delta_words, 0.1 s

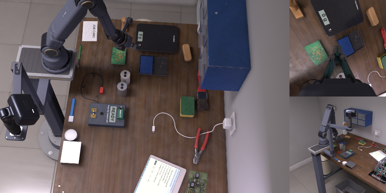R -12 1556 1031, 41 87 27, 86 -27 -44, 0. Camera 1680, 3 90 44, 100 -3 0

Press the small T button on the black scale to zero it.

R right 6 down 18 away 22 ccw 9 tipright 4 open 1
